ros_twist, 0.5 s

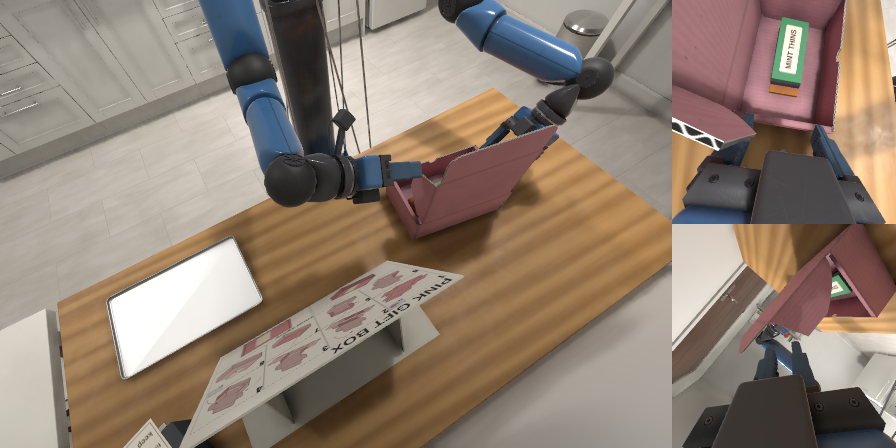R 555 -86 247, 11 91 -39, -63 -24 -74, 22. L 548 205 84, -9 -54 -83, -99 16 0, 80. Base. Camera 811 -344 692, -45 19 -87, 49 87 -6

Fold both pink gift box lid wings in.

right_twist: {linear: {x: 0.038, y: 0.011, z: 0.040}, angular: {x: 0.68, y: 1.17, z: -0.31}}
right_gripper: {position: 0.028}
left_twist: {linear: {x: 0.000, y: 0.000, z: 0.000}, angular: {x: 0.00, y: 0.00, z: 0.00}}
left_gripper: {position: 0.080}
cmd_vel: {linear: {x: 0.000, y: 0.000}, angular: {z: 0.000}}
